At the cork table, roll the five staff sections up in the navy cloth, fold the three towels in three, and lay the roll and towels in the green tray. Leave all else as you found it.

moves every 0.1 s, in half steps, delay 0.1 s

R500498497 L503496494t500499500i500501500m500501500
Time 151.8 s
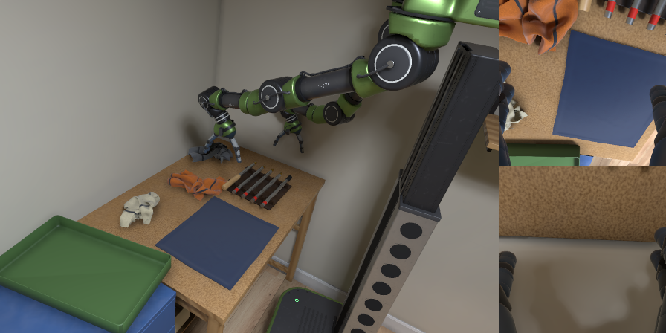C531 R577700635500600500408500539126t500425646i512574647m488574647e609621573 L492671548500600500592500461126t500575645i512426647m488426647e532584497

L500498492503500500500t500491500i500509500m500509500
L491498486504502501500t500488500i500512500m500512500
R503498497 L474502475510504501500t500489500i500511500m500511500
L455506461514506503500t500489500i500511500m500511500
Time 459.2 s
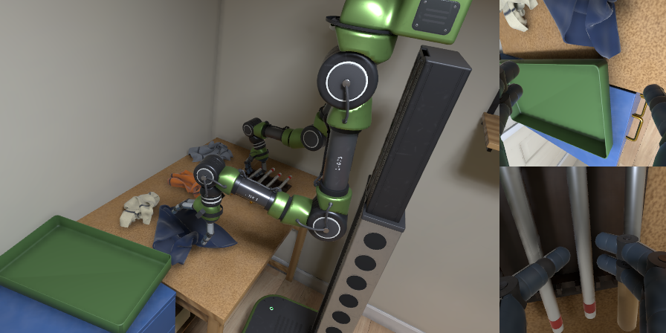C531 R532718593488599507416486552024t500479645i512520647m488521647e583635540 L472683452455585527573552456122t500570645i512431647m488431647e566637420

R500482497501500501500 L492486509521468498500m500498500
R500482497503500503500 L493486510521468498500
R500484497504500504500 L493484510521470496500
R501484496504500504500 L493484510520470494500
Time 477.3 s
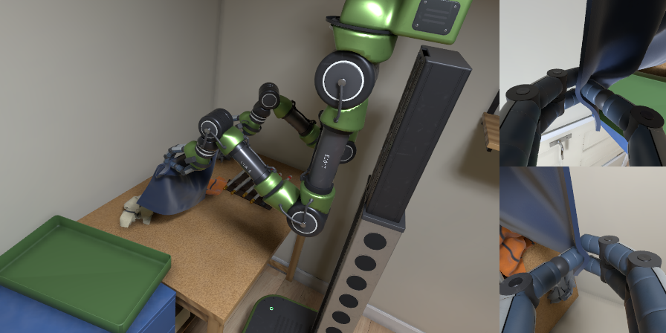C531 R492640539424553538457416533000t500493644i512505646m488506646e602637526 L453640474427553543545585472000t500507645i512494647m488493647e554638424

hold
hold
R503502500
hold
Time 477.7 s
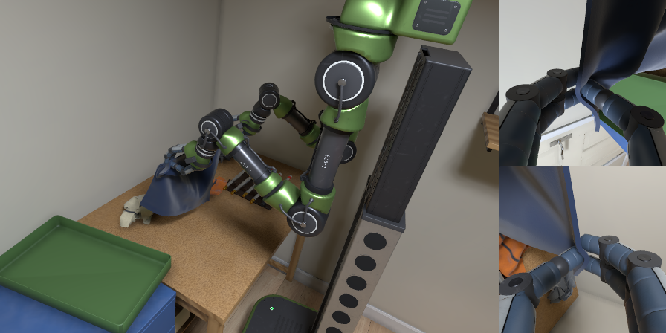C531 R492640539424553538457416533000t500493644i512505646m488506646e602637526 L453640474427553543545585472000t500507645i512494647m488493647e554638424

hold
hold
hold
hold
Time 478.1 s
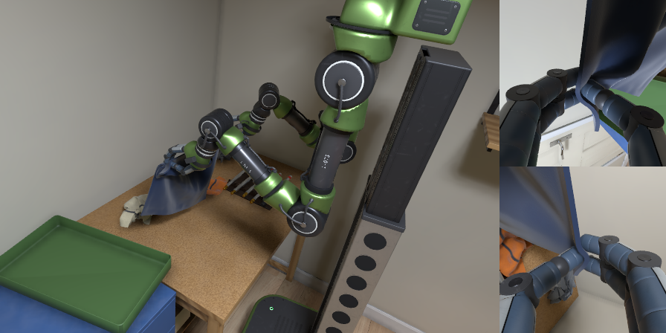C531 R492640539424553538457416533000t500493644i512505646m488506646e602637526 L453640474427553543545585472000t500507645i512494647m488493647e554638424

hold
hold
hold
hold
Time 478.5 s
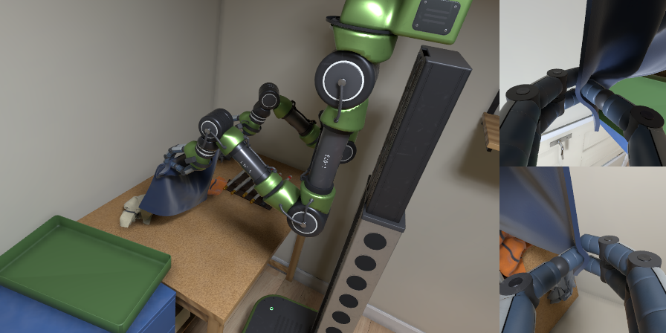C531 R492640539424553538457416533000t500493644i512505646m488506646e602637526 L453640474427553543545585472000t500507645i512494647m488493647e554638424

hold
hold
hold
hold
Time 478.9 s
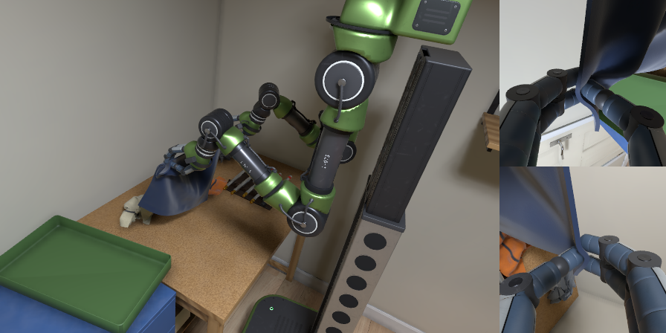C531 R492640539424553538457416533000t500493644i512505646m488505646e602637526 L453640474427553543545585472000t500507645i512494647m488493647e554638424

hold
hold
hold
hold
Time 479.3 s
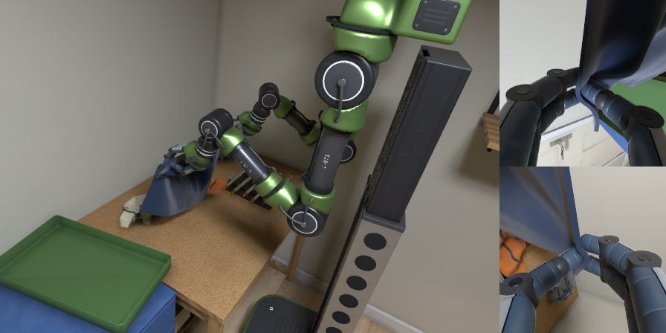C531 R492640539424553538457416533000t500493644i512505646m488505646e602637526 L453640474427553543545585472000t500507645i512494647m488493647e554638424

hold
hold
hold
hold
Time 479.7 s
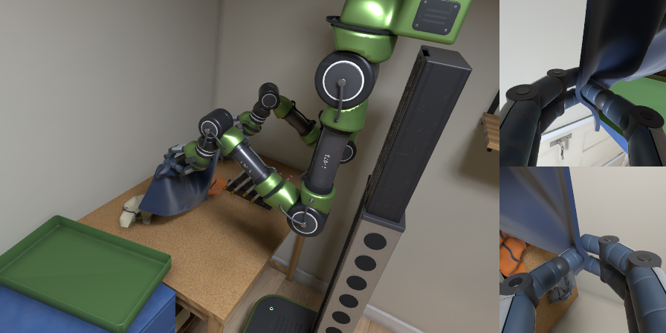C531 R492640539424553538457416533000t500493644i512505646m488505646e602637526 L453640474427553543545585472000t500507645i512494647m488493647e554638424

hold
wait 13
R501500496
R499500490
R494502486
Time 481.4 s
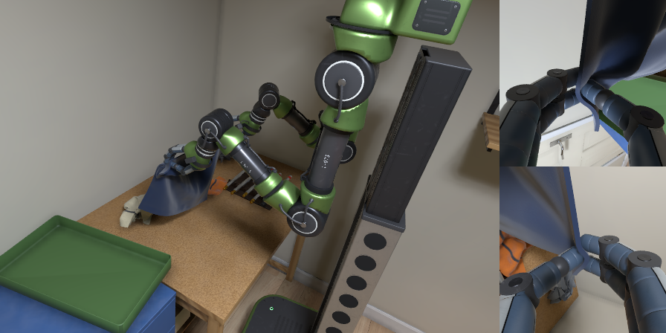C531 R492640539424553538457416533000t500493644i512505646m488505646e602637526 L453640474427553543545585472000t500507645i512494647m488493647e554638424

R494502486
R496500490
hold
hold
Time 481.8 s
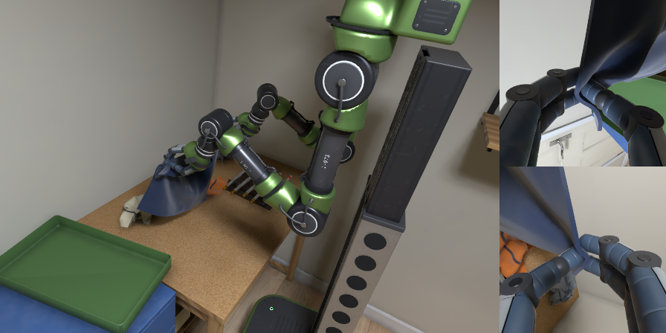C531 R491640537425553538457416533000t500493644i512505646m488505646e601638526 L453640474427553542545585472000t500507645i512495647m488493647e554638424

hold
hold
Lt500479490m500494499
hold
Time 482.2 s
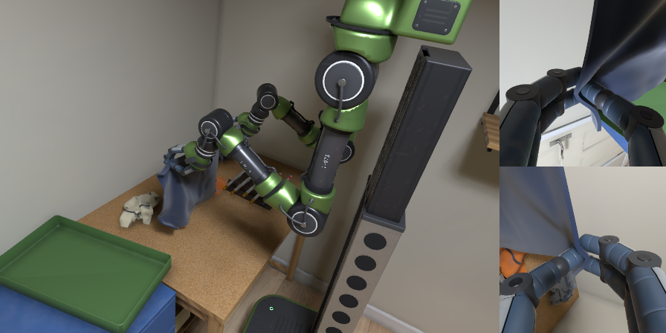C531 R491640537425553538457416533000t500493644i512505646m488505646e600638526 L453640474427553542545585472000t500506645i512494647m488493647e554638424

Lm500493499
Lm500493499
Lm500492499
Lm500491500
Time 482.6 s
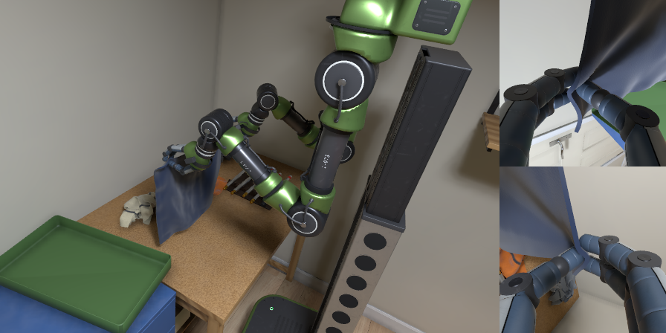C531 R491640537425553538457416533000t500493644i512505646m488505646e600638526 L453640474427553542545585472000t500503645i512492648m488481646e554638424

Lm500490500
Lm500492500
hold
hold
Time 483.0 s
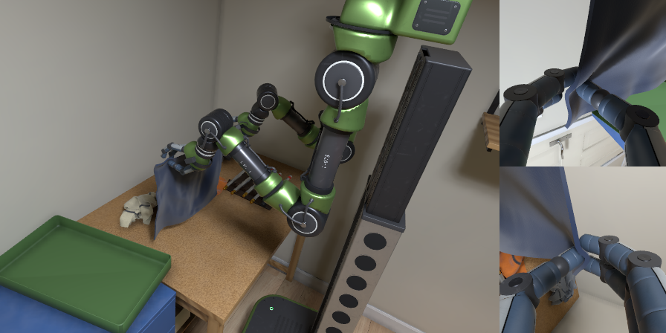C531 R491640537425553538457416533000t500493644i512505646m488505646e600638526 L453640474427553542545585472004t500503645i512492648m488472646e554638424

hold
hold
hold
hold
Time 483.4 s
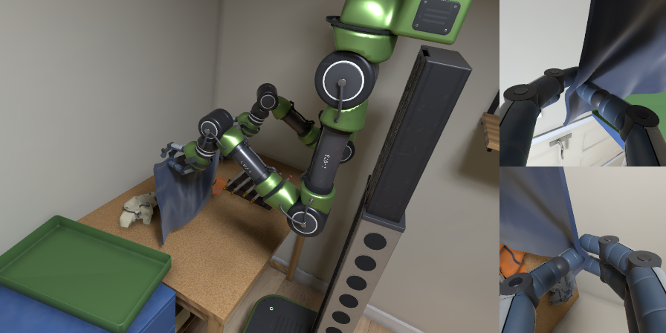C531 R491640537425553538457416533000t500493644i512505646m488505646e600638526 L453640474427553542545585472004t500503645i512492648m488471646e554638424

hold
hold
hold
hold
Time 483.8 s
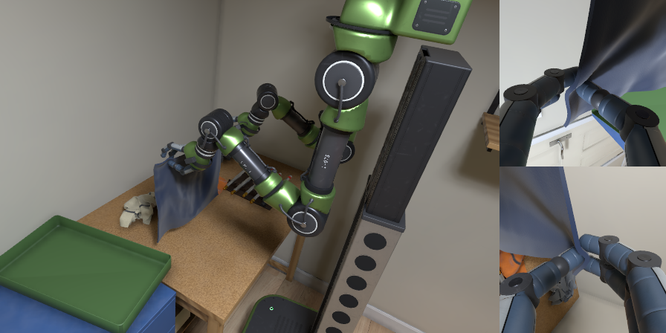C531 R491640537425553538457416533000t500493644i512505646m488505646e600638526 L453640474427553542545585472004t500503645i512492648m488471646e554638424

hold
hold
hold
hold
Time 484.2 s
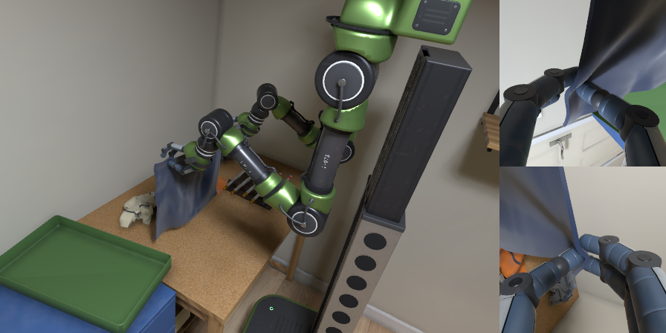C531 R491640537425553538457416533000t500493644i512505646m488505646e600638526 L453640474427553542545585472004t500503645i512492648m488471646e554638424

hold
hold
hold
hold
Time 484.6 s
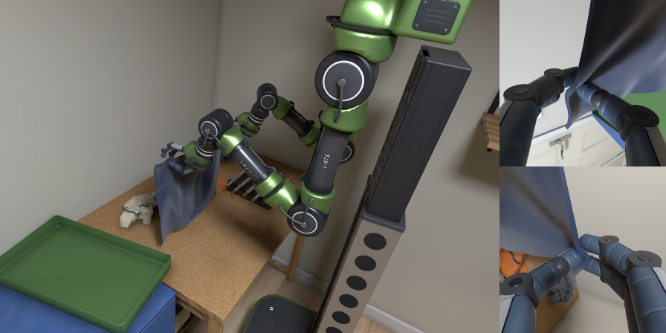C531 R491640537425553538457416533000t500493644i512505646m488505646e600638526 L453640474427553542545585472004t500503645i512492648m488471646e554638424

hold
hold
hold
hold
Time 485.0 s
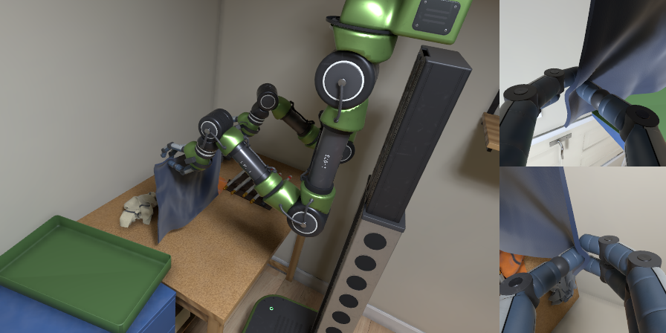C531 R491640537425553538457416533000t500493644i512505646m488505646e600638526 L453640474427553542545585472004t500503645i512492648m488471646e554638424

hold
hold
hold
hold
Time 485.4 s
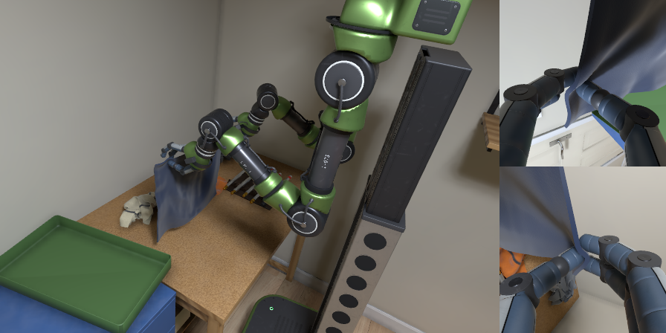C531 R491640537425553538457416533000t500493644i512505646m488505646e600638526 L453640474427553542545585472004t500503645i512492648m488471646e554638424

hold
hold
hold
hold
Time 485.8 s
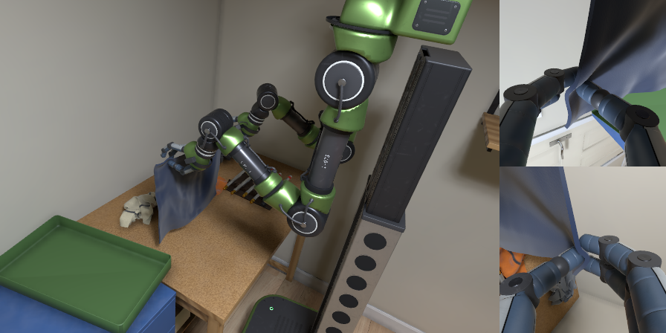C531 R491640537425553538457416533000t500493644i512505646m488505646e600638526 L453640474427553542545585472004t500503645i512492648m488471646e554638424

hold
hold
hold
hold
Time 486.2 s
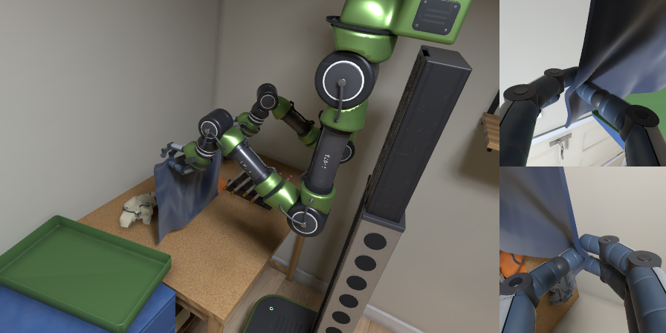C531 R491640537425553538457416533000t500493644i512505646m488505646e600638526 L453640474427553542545585472004t500503645i512492648m488471646e554638424

hold
hold
hold
hold
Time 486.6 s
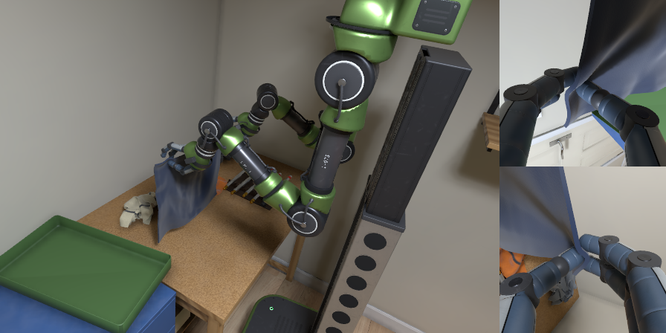C531 R491640537425553538457416533000t500493644i512505646m488505646e600638526 L453640474427553542545585472004t500503645i512492648m488471646e554638424

Lm500505500
Lm500508501
Lm500508501
Lm500509500
Lm500510499
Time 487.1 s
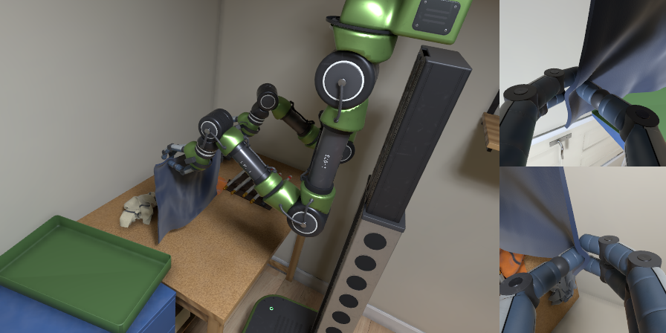C531 R491640537425553538457416533000t500493644i512505646m488505646e600638526 L453640474427553542545585472000t500503645i512492648m488478647e554638424

Lm500510499
Lm500510498
Lm500511498
hold
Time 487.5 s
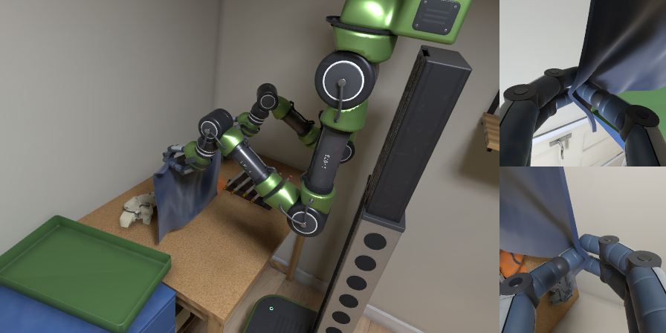C531 R491640537425553538457416533000t500493644i512505646m488505646e600638526 L453640474427553542545585472000t500503645i512492648m488487647e554638424

hold
Lm500508497
hold
hold
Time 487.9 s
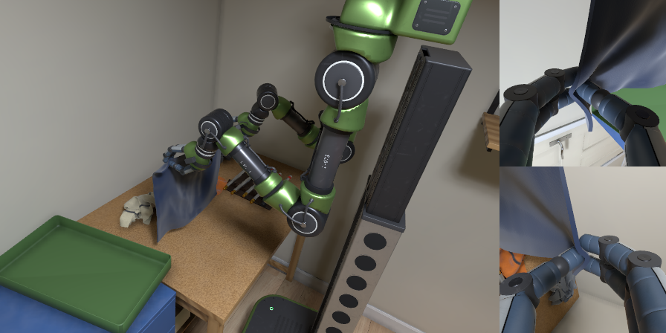C531 R491640537425553538457416533000t500493644i512505646m488505646e600638526 L453640474427553542545585472000t500503645i512492648m488488647e554638424

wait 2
R494502506499500499500 L494500506499500499500
R486506514500500494500 L486504514497500494500
R472514528500500489500 L470514527496500490500
R463524537500500483500 L461524537493500484500
R462536538500500483500 L461536537493500484500
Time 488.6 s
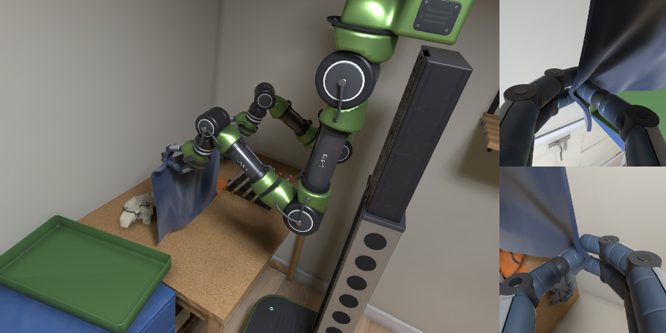C531 R488641539426556538455417533000t500493644i512505646m488505646e597638526 L451641476428556542547583471000t500503645i512492648m488488647e550637426

R472546531499502484500 L470546530493500484500
R493556516497502486500 L493556513493500484500
R514562497494502483500 L514560497493500484500
R532562484494500483500 L532562484491500486500
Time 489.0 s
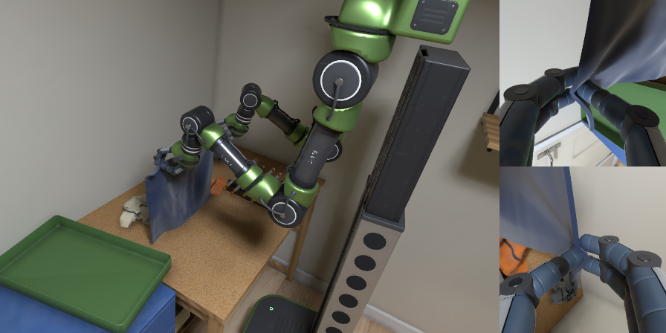C531 R483649545432563538447422534000t500493644i512505646m488505646e590637526 L445649481434564539555577467000t500503645i512492648m488488647e542637430

R542558474494500483500 L542558477491500486500
R551554471494500486500 L549554470493500487500
R554550469494500486500 L554550469494500489500
R558548467494500486500 L556548466494500489500
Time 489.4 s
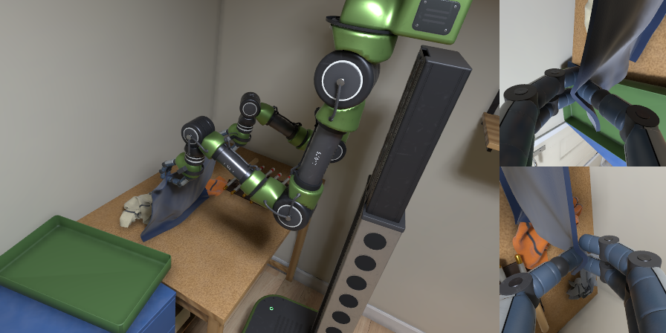C531 R489660541439570536440429537000t500493644i512505646m488505646e594638526 L451659478439571536561570464000t500503645i512492648m488488647e546637428

R559546466493500487500 L559546466493500490500
R559546466494500489500 L559546466493500490500
R558548467496500490500 L558548467493500490500
R556548469494500492500 L556550469496500490500
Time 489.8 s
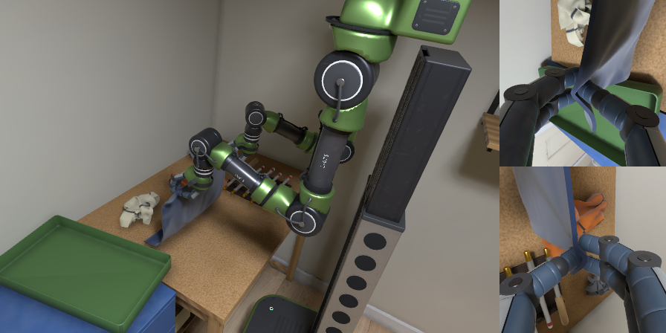C531 R500669535445577533434436539000t500493644i512505646m488505646e603637526 L462669471445576533566564461000t500503645i512492648m488488647e557638423

R556550469494498492500 L555550467496500490500
R554552469494500492500 L555552467494500492500
R554552469494500492500 L554552469494500492500
R554552469494500492500 L554552469494500492500
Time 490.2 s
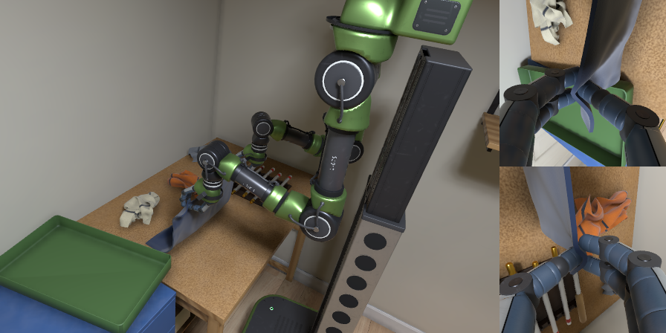C531 R509678529449580531431440541000t500493644i512505646m488505646e611637527 L471678466449580530569560459000t500503645i512492648m488488647e565637419

R554552469494500492500 L554552469494500492500
R554552469494500492500 L554552469494500492500
R555554470494500492500 L554552469494500492500
R554554469494498492500 L554554469494500492500
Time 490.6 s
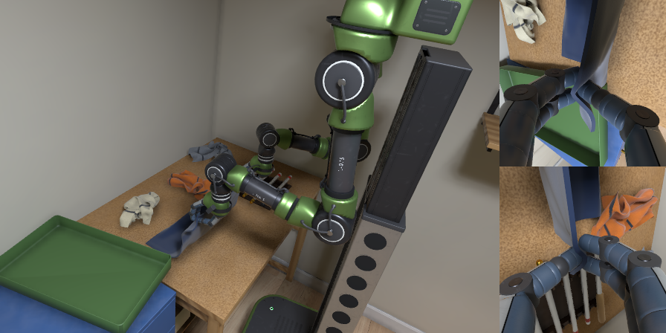C531 R517686525453583529429445543000t500493644i512505646m488505646e616636528 L479686461452583528572555457000t500503645i512492648m488488647e571636416

R555554470494498492500 L554554469494500492500
R552554470493500490500 L552554470496500490500
R552554470494500489500 L552554470494500489500
R552554470493500487500 L552554470494500489500
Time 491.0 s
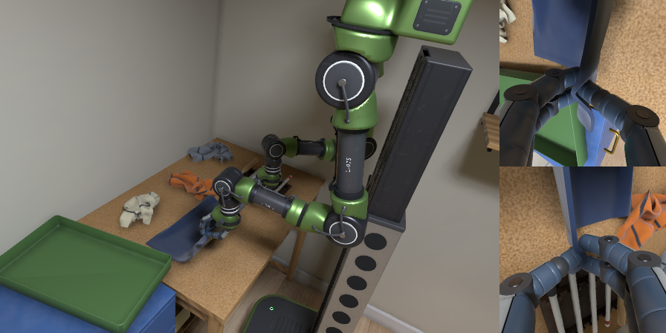C531 R526696519457586526426450544000t500493644i512505646m488505646e621634531 L488696456457586526574550456000t500503645i512492648m488488647e577634413

R552554470493500487500 L551554469491500489500
R551554471491500489500 L551554469493500487500
R551554471491500489500 L551554471493500487500
R549556470491500489500 L551556471493500487500
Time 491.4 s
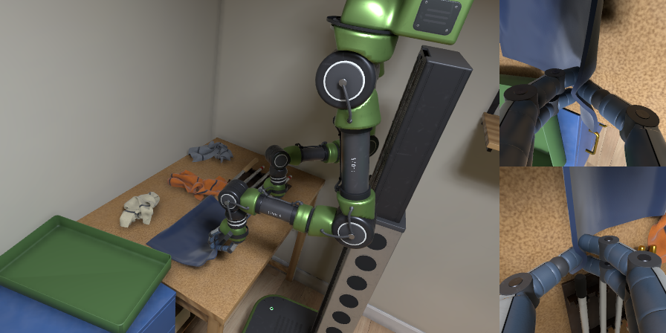C531 R535705514463590523423457546000t500493644i512505646m488505646e623634533 L497705451463590522578543454000t500503645i512492648m488488647e581633412

R551556471493500487500 L548556471491500489500
R548558471491500486500 L548558471493500487500
R547558473491500486500 L545558471493500487500
R541554476491500486500 L542554474493500487500
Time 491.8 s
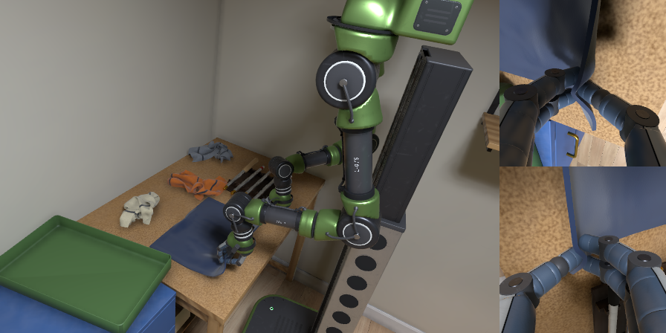C531 R543715509470593519420464548000t500493644i512505646m488505646e624633535 L505715446470594518580535452000t500503645i512492648m488488647e584632411

R537548480491498489500 L537548477493500487500
R527536484494498492500 L527536484493500490500
R520526489494500494500 L517526491
L510514496497500497500
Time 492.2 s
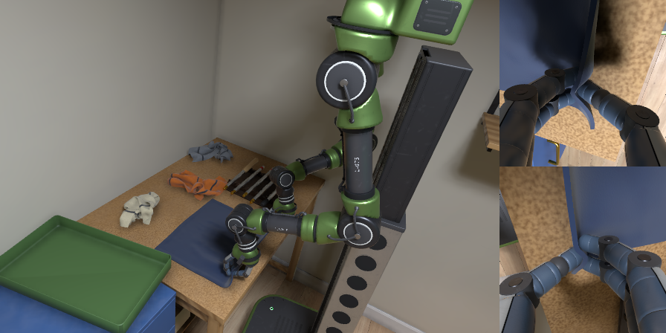C531 R550724505476596514417472549000t500493644i512505646m488505646e623633536 L512724442476596514583528451000t500503645i512492648m488488647e584632411

hold
L501500499
hold
hold
hold
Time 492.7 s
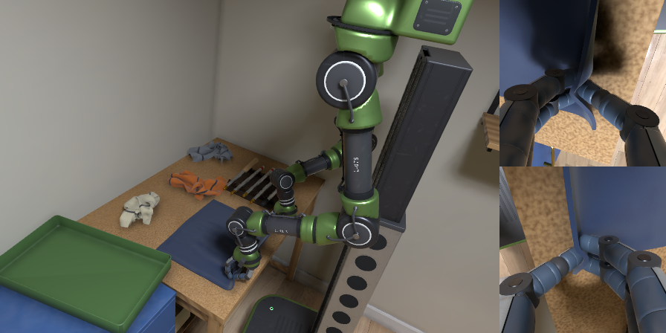C531 R551726504478597513417474550000t500493644i512505646m488505646e622634536 L513726441478597513583526451000t500503645i512492648m488488647e583632411

hold
L499500499
hold
hold
L500500500
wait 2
R501502499500500497500t500515492i500488494m500488494 L501500499499500499500t500514501i500493499m500498500
R504502499499500496500t500503497i500500498m500499498 L504502499499500496500t500521500i500485498m500488500
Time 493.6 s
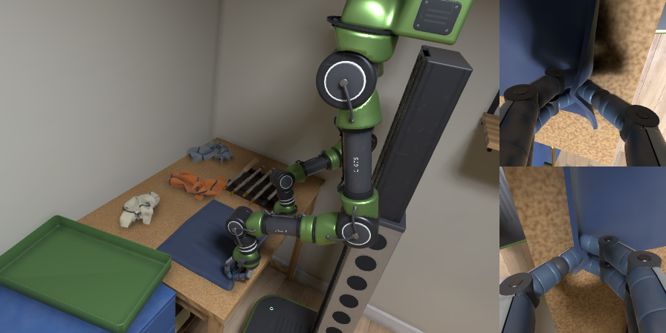C531 R551726504478597513417474550000t500493644i512505646m488505646e622634536 L513726441478597513583526451000t500503645i512492648m488488647e583632412

R506502497497500494500t500489501i500513500m500513500 L506502497t500528499i500479497m500486499
R507502496t500484502i500517501m500517501 L507502496497500494500t500516500i500486499m500490500
R507502496497500494500t500483502i500517501m500518501 L508502494t500504500i500495500m500497500
R507500496t500491501i500509501m500509501 L507500496497500494500t500497501i500501501
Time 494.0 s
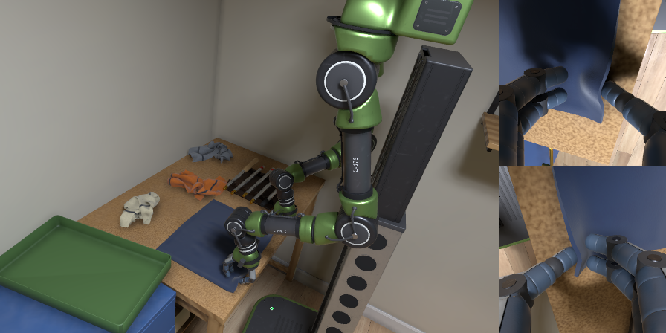C531 R552726504480597512417477550013t500484645i512514646m488514646e622634535 L514726441480597512584524450034t500528644i512476645m488477646e583632412

R507500496497500494500t500497500i500503500m500503500 L507500496497500494500t500496501i500502501
R507500496497500494500 L507500496497500494500
R506500497t500501500 L506500497
hold
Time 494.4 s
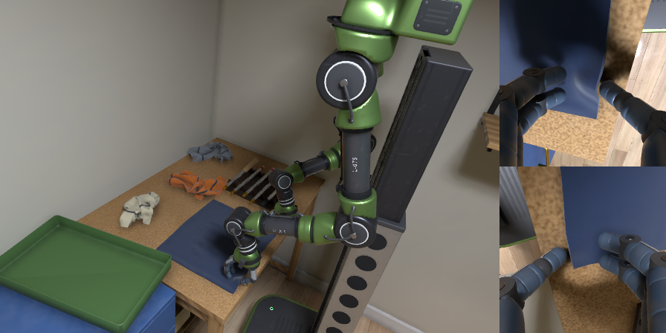C531 R553726503483598510416480550030t500476645i512523647m488523647e621634535 L515726440483598510584520450031t500525646i512477646m488477646e582633412

hold
hold
R501490501t500502500i500498500m500498500 L501490499
R500478503499500499500t500506498i500496499m500495499 L501478496499500499500
R500464508t500501500i500499500m500499500 L500464494
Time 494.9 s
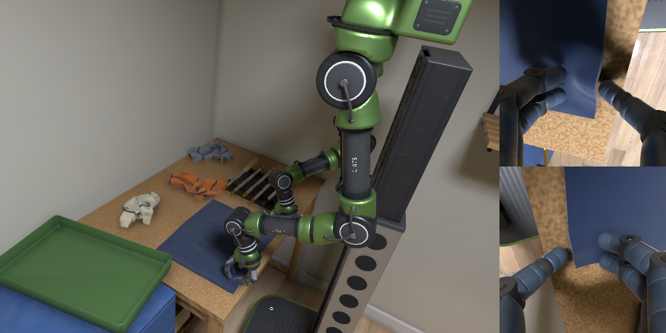C531 R553725503484598510416481550027t500478645i512522646m488522647e622634535 L515725439484598510584519450030t500524646i512477646m488477646e582633412

R499454516t500499500 L497454492
R493454533 L491454492500500503500
R485458552501500501500 L482458493503500506500
R475464574503500503500 L470466496504500507500
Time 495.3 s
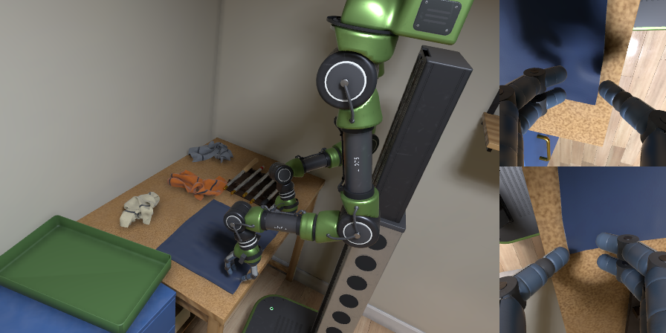C531 R553719506484598509416482551025t500478645i512521646m488521647e624633534 L515719438484598510584519450030t500524646i512477646m488477646e584632412

R469468591504500504500 L460472497504500507500
R462474603504500504500 L452476500504500507500
R458478613504500504500 L449478503504500507500
R457484618504502504500 L448480502504500507500
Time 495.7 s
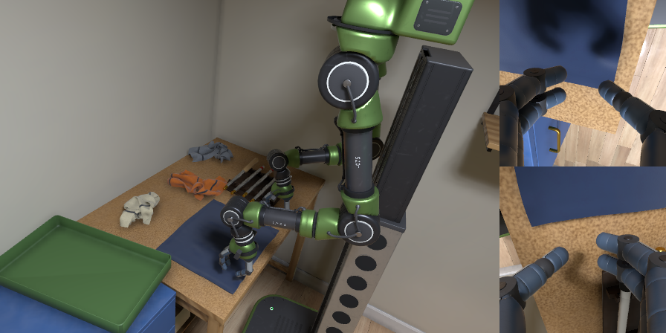C531 R548713520483598510416480550026t500478645i512521646m488521647e626633527 L509714438480597512583524450030t500524646i512477646m488477646e584632414

R458490616504502504500 L449480503503500508500
R460494612 L451478502503500508500
R461498611 L453476502506500508500
R458500613 L453476499506500508500
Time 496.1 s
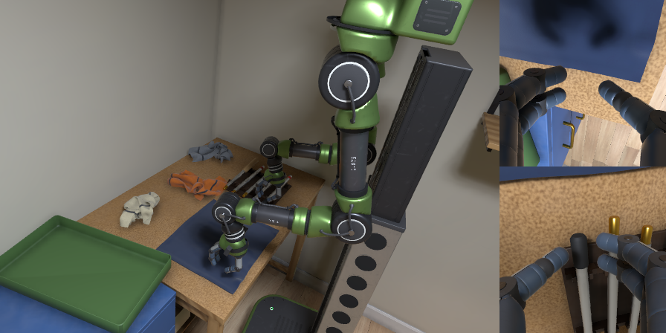C531 R541711539480597511417478551026t500478645i512521646m488521647e618635520 L500710438476596514582528451030t500524646i512477646m488477646e580634417

R455502616 L453476499504500507500
R454504618 L453478499503500508500
R454506618501502499500 L452478500503500508500
R458508613500502497500 L452478500504500507500
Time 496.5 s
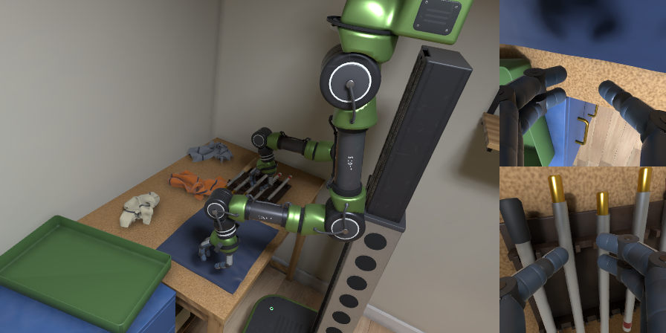C531 R534712559480597511417477551026t500478645i512521646m488521647e605637522 L491706438471594517581533452030t500524646i512477646m488477646e576635419

R464510605500502494500 L452476500504500507500
R475512591499500493500 L455474500504500507500
R485516575497500492500 L458474500504500507500
R496528552496500490500 L463474500504500507500
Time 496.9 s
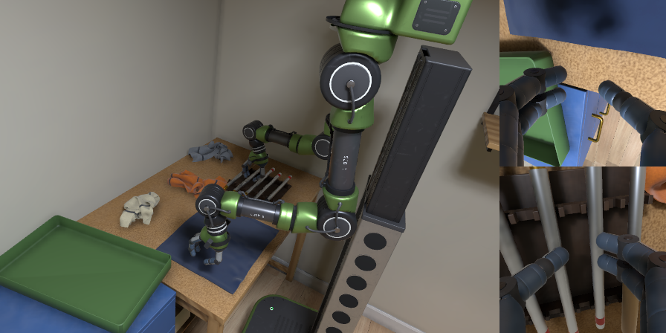C531 R527714578483598510417480552026t500478645i512521646m488521647e590637531 L482702439468593520579538452030t500524646i512477646m488477646e571636421

R504540535496502493500 L469476500503500506500
R507542518497502494500 L477480500503500506500
R507536510 L486484500
R503522503
